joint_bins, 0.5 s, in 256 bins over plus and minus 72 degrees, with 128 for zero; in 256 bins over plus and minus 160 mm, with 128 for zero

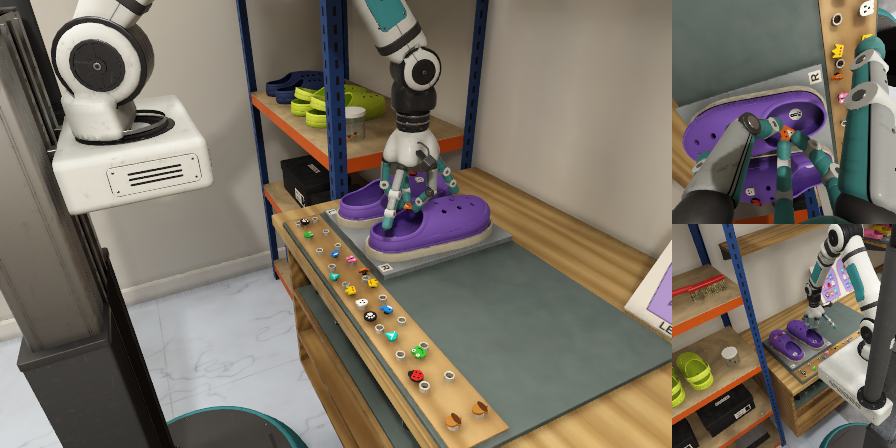R joints 11 34 115 -1 32 -120, 524 -94 135, -1 -1 -100, -33 95 -1, 17, tips 0 -15 147, 106 -34 136, 10 14 146, -10 14 146, -100 -33 139. Torso joints 824. Base. Camera 84 -767 541, 34 80 -49, 91 -41 -5

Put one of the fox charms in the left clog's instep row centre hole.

102 134 107 128 145 154 3 128 128 128 128 128 128 128 128 128 128 128 128 128 128 128 128 128 128 128
